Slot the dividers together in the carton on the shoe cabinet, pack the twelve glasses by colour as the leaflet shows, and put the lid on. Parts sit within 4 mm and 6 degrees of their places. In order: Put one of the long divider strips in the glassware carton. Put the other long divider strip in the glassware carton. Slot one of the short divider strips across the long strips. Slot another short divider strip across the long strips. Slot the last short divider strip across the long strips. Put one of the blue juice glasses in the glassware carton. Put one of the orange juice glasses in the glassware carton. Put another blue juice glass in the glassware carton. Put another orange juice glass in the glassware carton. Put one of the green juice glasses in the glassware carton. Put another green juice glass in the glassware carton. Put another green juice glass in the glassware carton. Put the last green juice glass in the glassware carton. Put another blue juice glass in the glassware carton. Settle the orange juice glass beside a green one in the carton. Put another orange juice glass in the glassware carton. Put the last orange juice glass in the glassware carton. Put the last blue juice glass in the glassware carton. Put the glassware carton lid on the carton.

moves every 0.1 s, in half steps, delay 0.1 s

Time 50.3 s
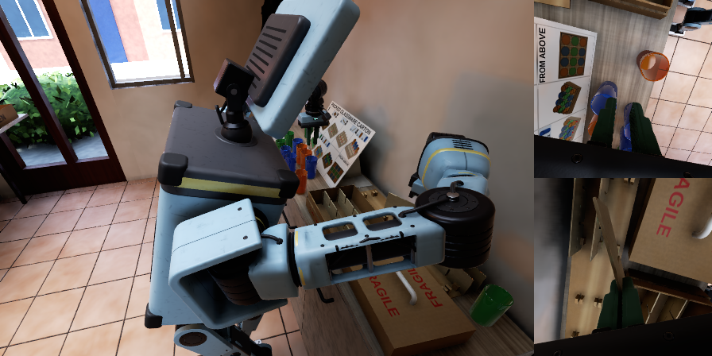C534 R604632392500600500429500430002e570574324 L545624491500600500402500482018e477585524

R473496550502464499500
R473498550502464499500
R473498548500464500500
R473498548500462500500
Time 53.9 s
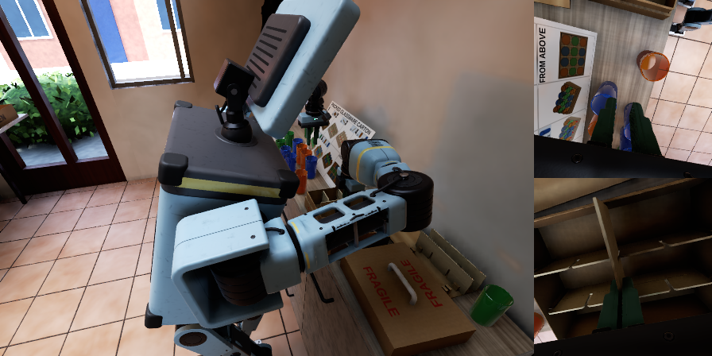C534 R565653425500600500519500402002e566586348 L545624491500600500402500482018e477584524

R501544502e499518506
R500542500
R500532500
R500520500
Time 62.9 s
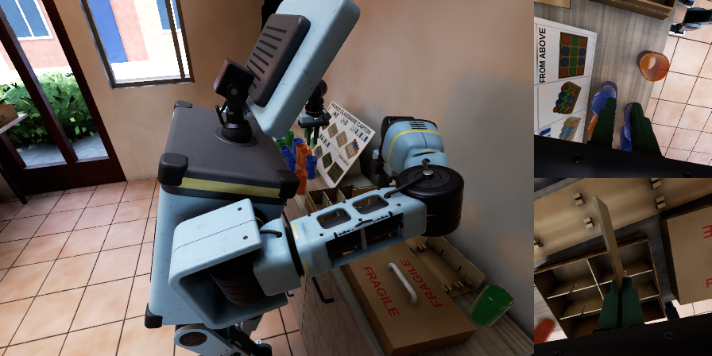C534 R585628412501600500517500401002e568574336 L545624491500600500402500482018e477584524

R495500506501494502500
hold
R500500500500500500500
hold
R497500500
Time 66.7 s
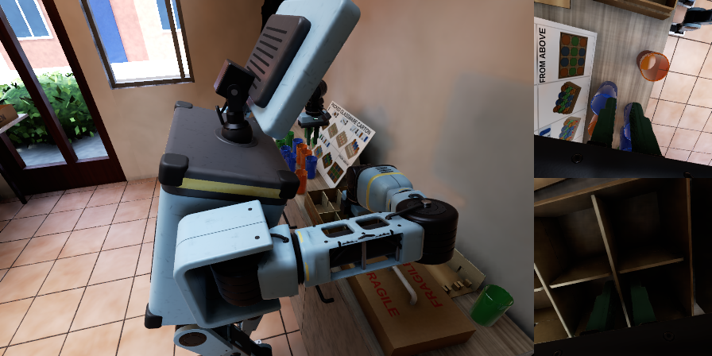C534 R567664409500600500519500402018e571590334 L545624491500600500402500482018e477585524

R500470500e498476497 L499508526500494500540
R501444502e498466494 L498516547500488500540
R502426499e497460490 L496524565500482500540
R513418490500506500500e498458481 L497530582500476500500
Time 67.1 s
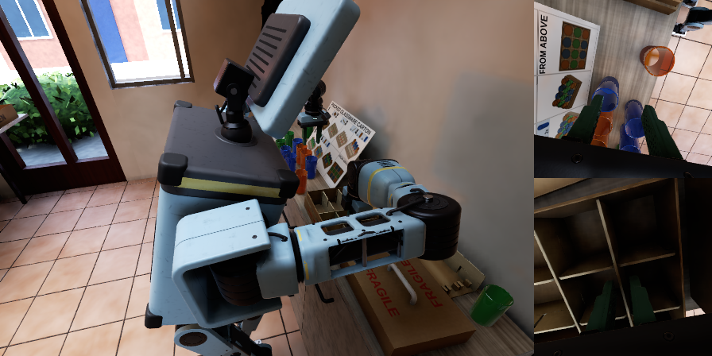C534 R567656409500600500519500402018e570583333 L545627498500600500403500476063e473586525

R528424481500512500540e498460474 L497532592500472497500
R538452471501524502540e500476470 L496536598500472500500
R544472469500534500537 L496532598500472500500
R550490463500538500500 L498534597502472499500
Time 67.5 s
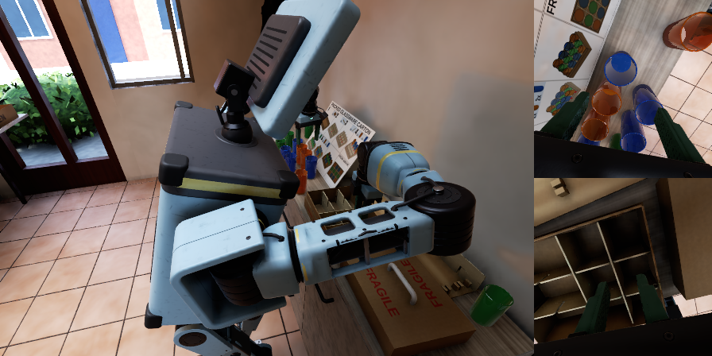C534 R574642404500600501506501400048e570577326 L544633518500600499410500457081e467589526

R554498459500538500500 L498534597502472499500
R556498458500538500500 L498530587500476500500
R557498460498538501500 L497526572500480500500
R559498458500540500500e499496476 L498518551502484499500
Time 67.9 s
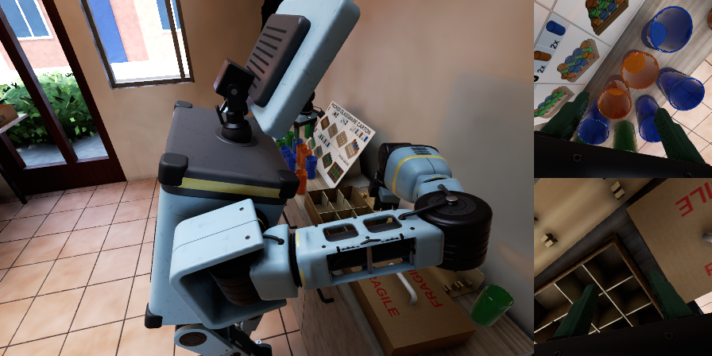C534 R585641396500600500477500403064e571578319 L543641538500600499420500440081e467591526

R558498457500540500500 L498510531503490500500
R558498457500538500500 L500504513
R556500458500538500500 L501502504
R556498458500538500500
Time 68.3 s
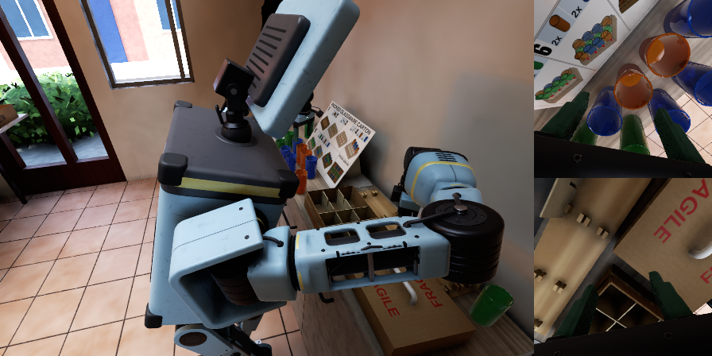C534 R598641387500600500449500414064e570578314 L542643544500600500424500435081e468591526

R556498458500538500500 L500500500
R556498458499538498500e500496493
R557498460499538498500
R557496460499538498500
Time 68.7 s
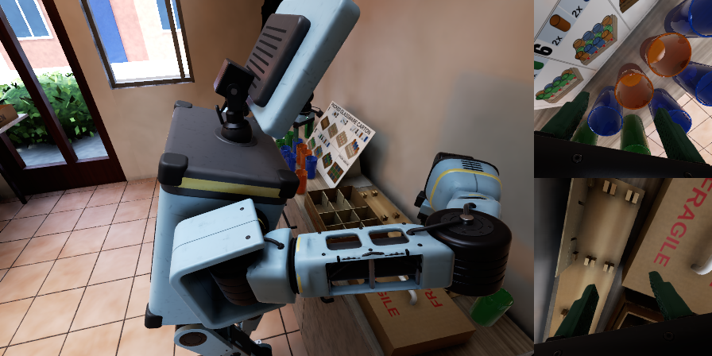C534 R610640378500600500427500432064e570578312 L543643544500600501424500436081e468591526

R556498458500538500500
R556498458500538500500
R556498458500538500500
R551498462499534498500
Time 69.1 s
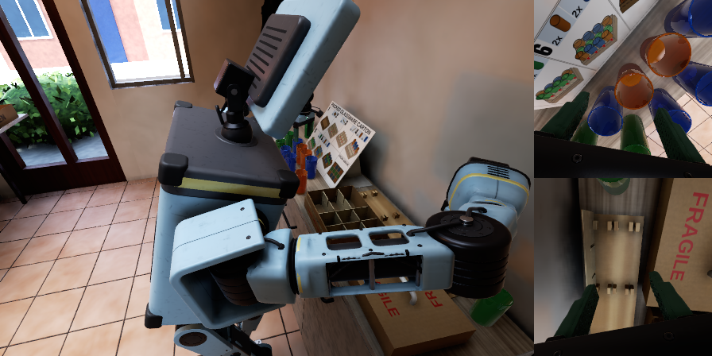C534 R623640370500600500410500456064e571580313 L543643544500600501424500436081e468591526

R543498468499530498500
R532498476500522500500
R521500484500514500500
R511500494
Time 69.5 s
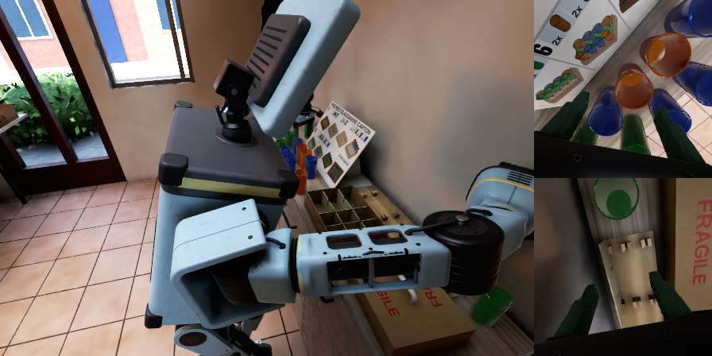C534 R631639363499600500403499475064e571582315 L542643544500600501424500436081e468591526

hold
hold
hold
hold
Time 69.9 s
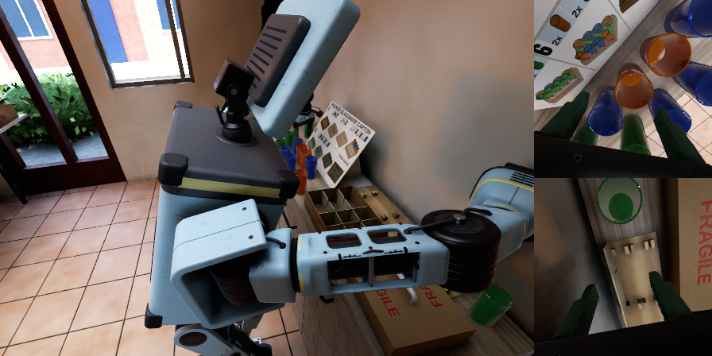C534 R632639363500600500403500476064e571582316 L542643544500600500424500435081e468591526

B500505501
B500513502
B500521504
B500524504
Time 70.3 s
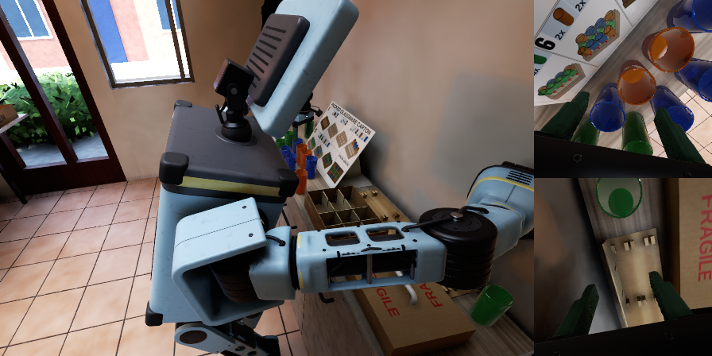C534 R631639368500600500403500475064e571582321 L541642548500600501424500435081e466591531

B500522504
B500515502
hold
hold
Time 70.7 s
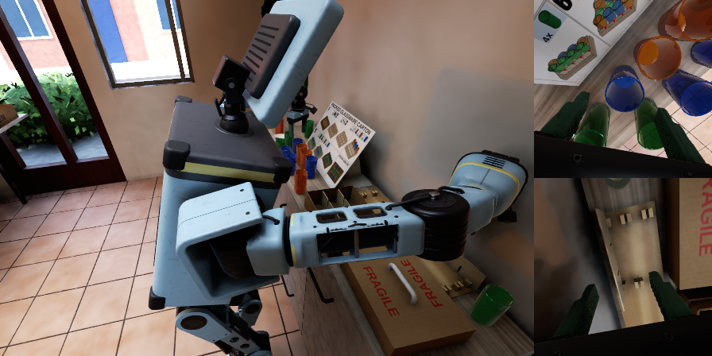C534 R630639378500600499403500474064e569582329 L538643557500600500424500434081e463591538

hold
hold
hold
hold
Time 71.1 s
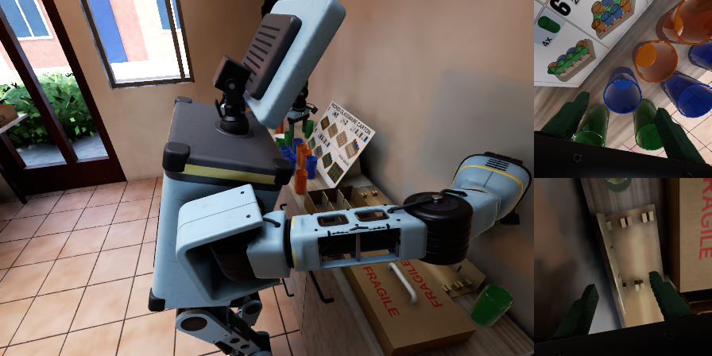C534 R630639376500600500403500474064e570582328 L538643556500600500424500435081e463591537

hold
hold
R500508500
R500518500
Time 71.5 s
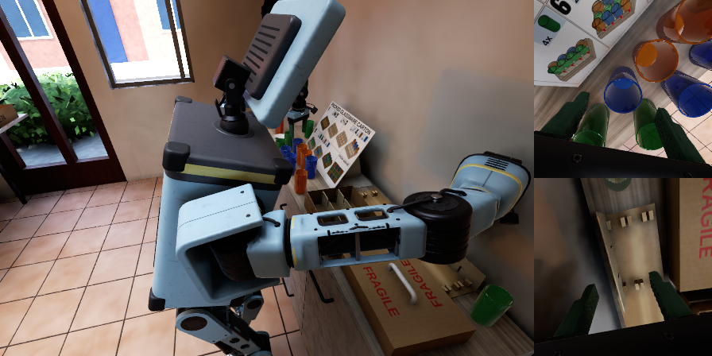C534 R630640376500600500403500474064e570582328 L538643556500600501424500435081e463591537

R500536500
R501552502
R501560502
R500560500
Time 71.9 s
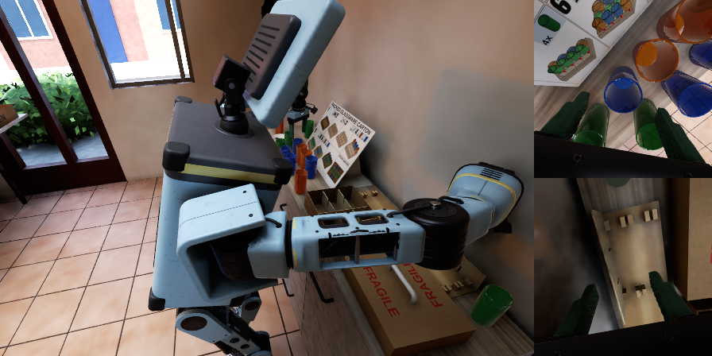C534 R630650377500600500403500474064e570588328 L538643556500600501424500435081e463591537

R500558500
R499556498
R500542500e500514503
R500526500502502499460e501506502
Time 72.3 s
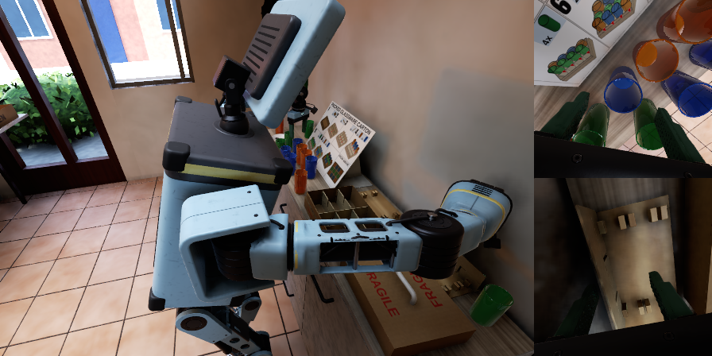C534 R630661377500600500403500474064e570593329 L538643556500600501424500435081e463591537

R500512500500502500460
R500504500500500500460
R500504500500500500460
R500500500500500500465
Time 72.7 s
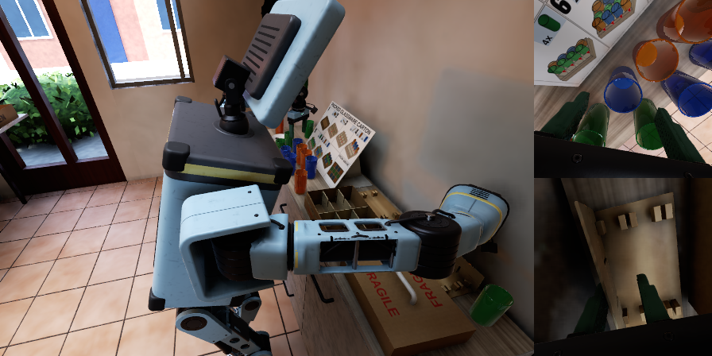C534 R630663377500600500403500475021e570594329 L538643556500600500424500435081e463591537

hold
hold
hold
hold
hold
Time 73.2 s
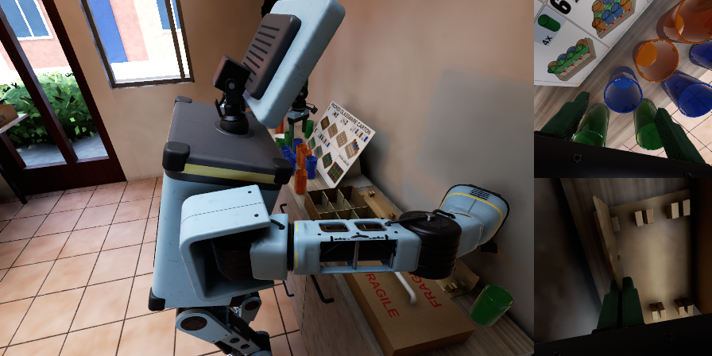C534 R630663377500600500403500475002e570594329 L538643556500600500424500435081e463591537

R500498500
R500488500
R500474500
R500448500
R498426504
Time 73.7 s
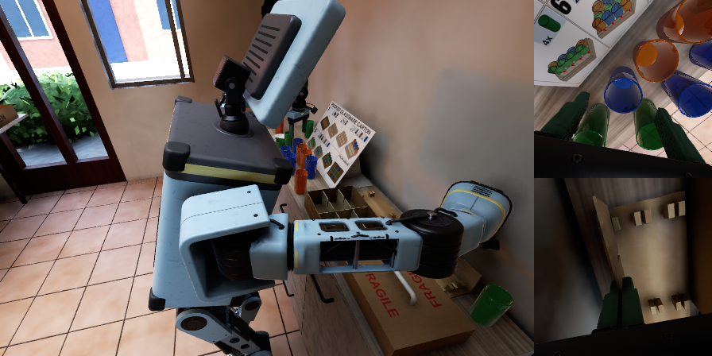C534 R630657377500600500403500475002e570591328 L538643556500600500424500435081e463591537

R491410514
R482406523500498500500e496446501
R476422531500490500500e495452506
R470442537500478500500
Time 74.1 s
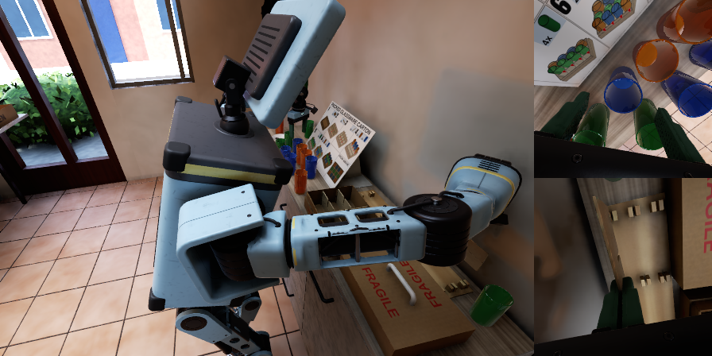C534 R627638381500600500404500472002e569581328 L538643556500600500424500435081e463591537

R470460543500470500500
R470476540500466503500
R466480545501464502500
R463486550500462500500
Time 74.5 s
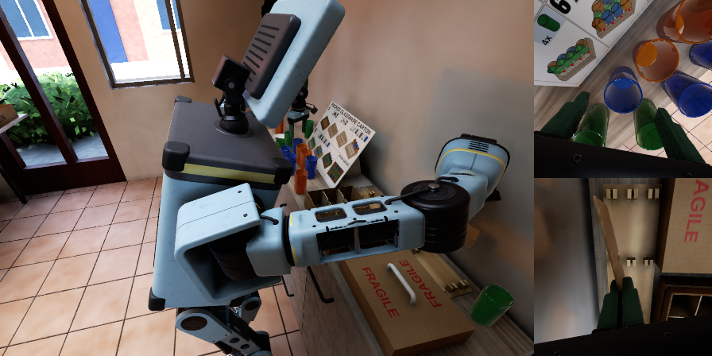C534 R620632390500600500414500449002e569577331 L538643556500600500424500435081e463591537

R460492553500462500500
R456496555500462500500e498490524
R456498558500464500500e496492525
R454496559500464500500e497494530
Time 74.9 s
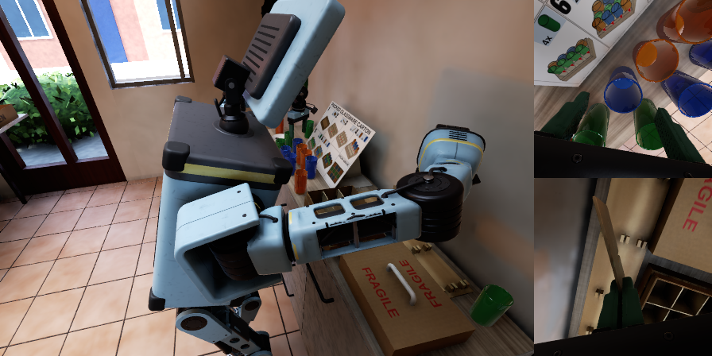C534 R610630402500600500432500427002e568576336 L538643556500600501424500435081e463591537

R454498559500462500500e497496532
R456498558500464500500e494496532
R456498558501464502500
R456498558501464502500
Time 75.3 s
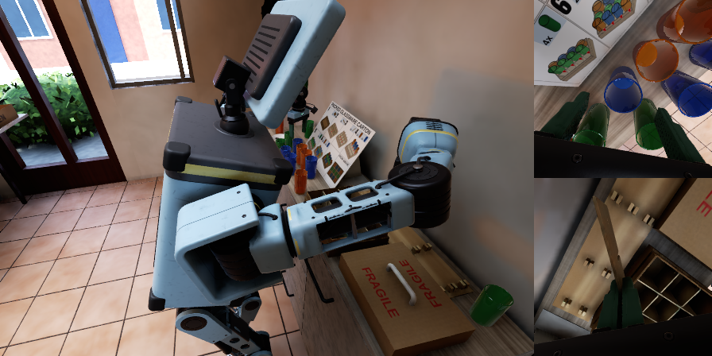C534 R600630414500600500454500411002e567575344 L538643556500600501424500435081e463591537

R454498559500462500500
R456496558500462500500
R454498559500464500500
R456498558502464499500e488496547
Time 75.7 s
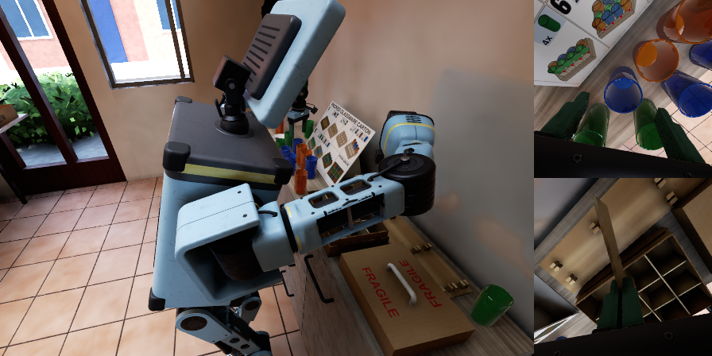C534 R590629427500600500481500402002e566576353 L538643556500600501424500435081e463591537

R456498558502462499500e485494546
R455496556500464500500
R458498551500468500500
R466498545500472500500
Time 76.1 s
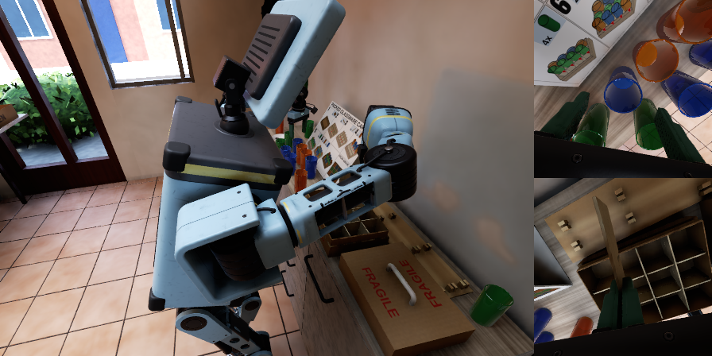C534 R581629439500600500508500400002e562576363 L538643556500600501424500435081e463591537

R477500532500480500500
R484500519500486500500
R493500508
hold
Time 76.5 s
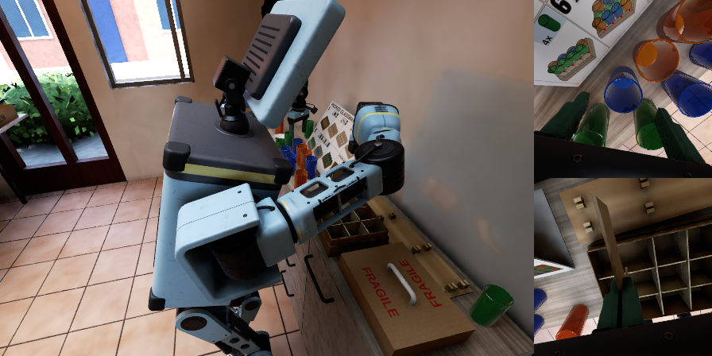C534 R577629443500600500519500402002e560577368 L538643556500600501424500435081e463591537

hold
R494504499500500497500
R486508498502500496500
R474516495502500493500
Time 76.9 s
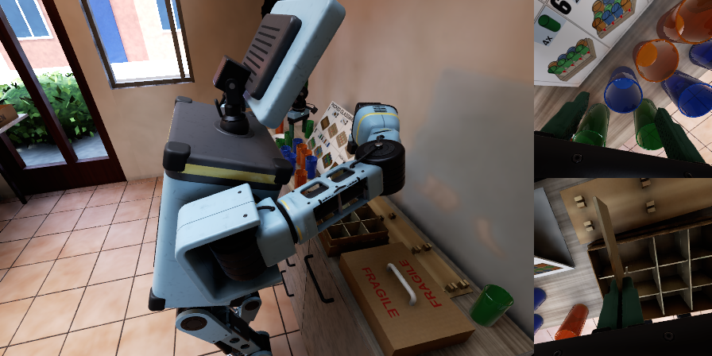C534 R576630443501600501519500402002e561576366 L538643556500600500424500435081e463591537

R461526492501500492500e507492480
R451532492500500490500
R451532492502500489500
R460534493
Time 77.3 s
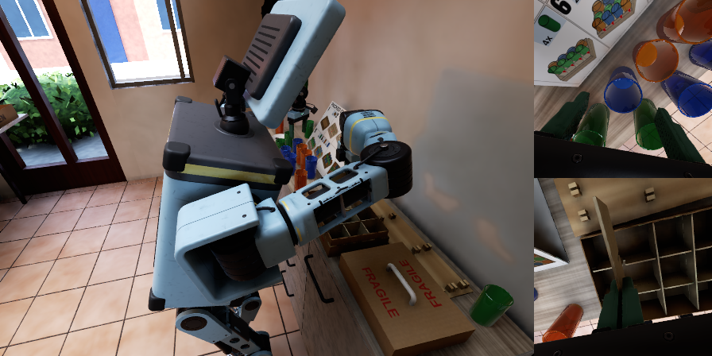C534 R566636441509600502519500402002e562575363 L538643556500600500424500435081e463591537

R471534494
R479532496
R483528498 L500502500
R486522498 L500512500
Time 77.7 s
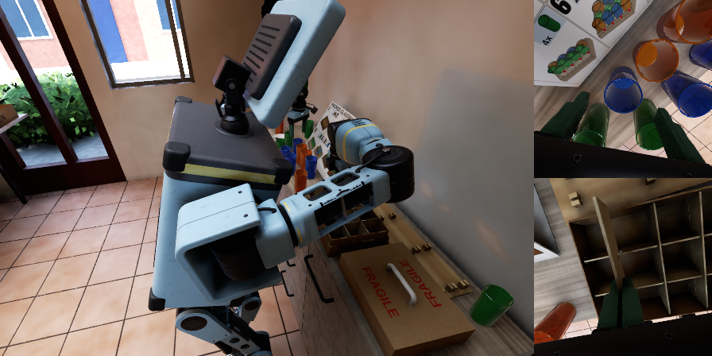C534 R561643440510599502519500402002e563578362 L538643556500600500424500435081e463591537

R489516498 L498524501
R494516499499500506500 L498544501
R500520500498500514500e501514502 L500556500
R503528500498500514500 L500550500
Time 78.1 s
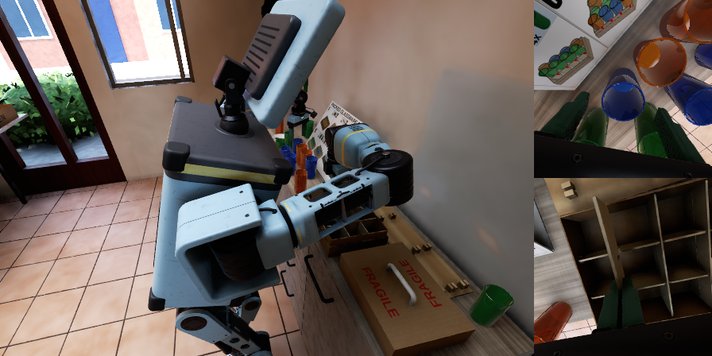C534 R560647440505600501519500402002e563581363 L538651556500600500424500435081e463593537

R506530501498500511500 L500534500499500498469
R504534499 L499518498
R502536499 L500506500
R500542500 L500502500
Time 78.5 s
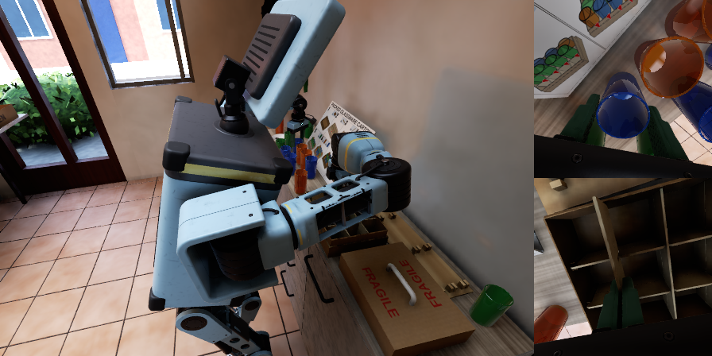C534 R560654440500600501519501402002e563586363 L538656556500600500424500435055e463594537

R500544500 L500500500500500500493
R500542497 L500490500
R502534499 L500474500
R500520500 L500444500
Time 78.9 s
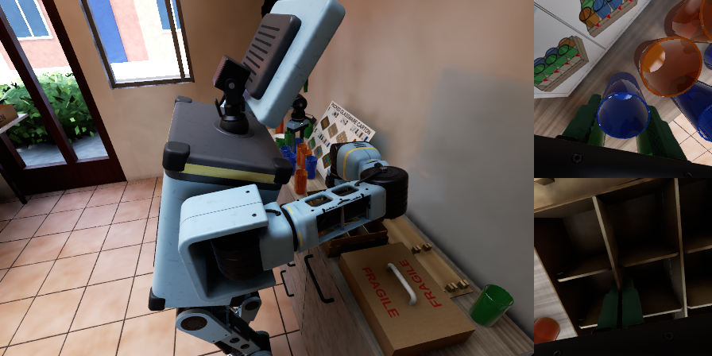C534 R561662440500600501519500402002e564591364 L538654556500600500424500435054e463593537

R498512501500500500500 L500420500
R500506500 L500404500
R500504500500500500516 L501400494
L510418473
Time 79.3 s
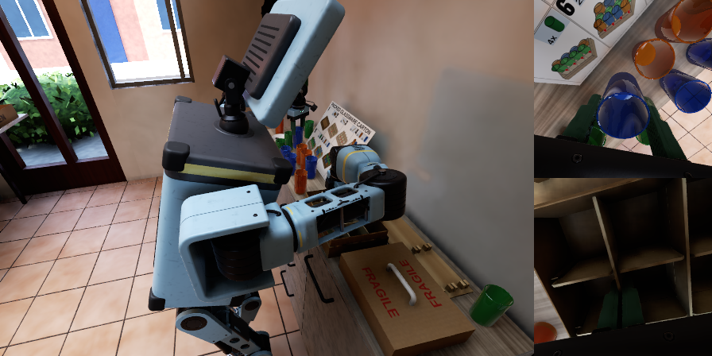C534 R561664440500600500519500402002e563592364 L538634556501600500425500434054e463590537

L518440447501498502500
L527468422501494502500
R500500500 L532488403500492500500e523488498
R500492500e500488500 L534498395498494501500
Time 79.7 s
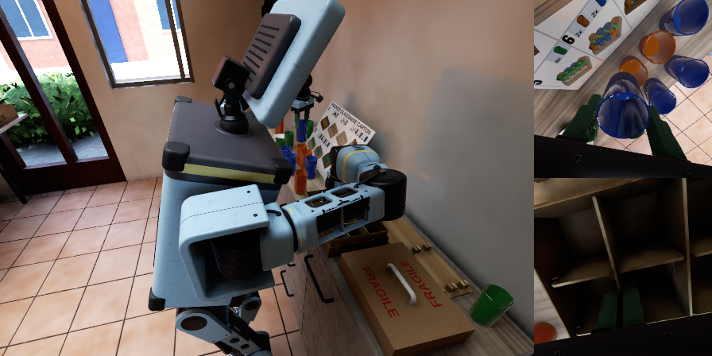C534 R560664440500600500519500402017e563592364 L543627540500600501427501432054e468588537

R500474500e500478500 L535496396497494500500
R500452500e500470497 L534498395499494498500
R500432500e500462493 L534498395500494500500
R501412494e500452487 L535496396498494501500
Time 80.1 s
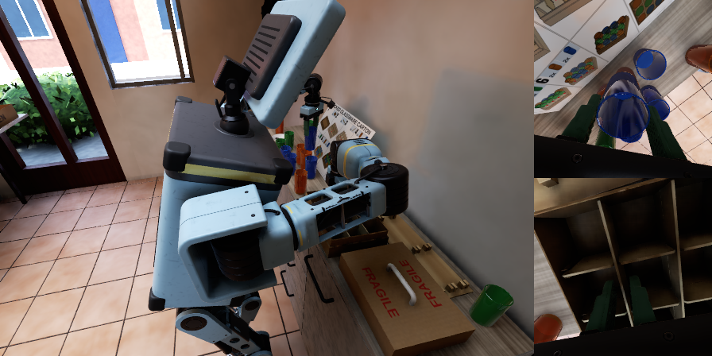C534 R560654440500600500519500402018e563586363 L551626517500600501430501428054e477586535

R505404486e500448480 L535496396500494500500
R507406470e504448465 L534498395500494500500
R510412453 L534496395500494500500
R514430432 L535500396498494501500
